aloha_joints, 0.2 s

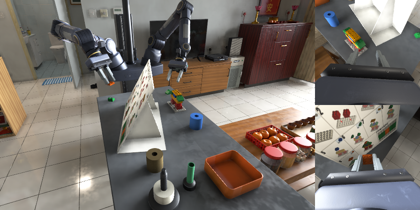R joints 50 49 67 79 127 -55 -21, 622 -287 202, 45 32 -83, 59 -81 1, 31. L joints 11 39 10 106 66 17 57, 558 93 126, 47 -60 -65, -79 -62 0, 54. Torso joints 477. Base. Camera 1443 -394 483, -81 35 -47, 40 91 -2
[0.195, 0.673, 0.178, 1.854, 1.145, 0.305, 0.998, 0.49, 0.866, 0.861, 1.169, 1.384, 2.209, -0.953, -0.362, 0.28, 0.477, 0.000, 0.000, 0.000]

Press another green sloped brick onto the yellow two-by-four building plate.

[0.218, 0.688, 0.120, 1.847, 1.014, 0.467, 0.978, 0.49, 0.866, 0.861, 1.169, 1.384, 2.209, -0.952, -0.362, 0.00, 0.477, 0.000, 0.000, 0.000]
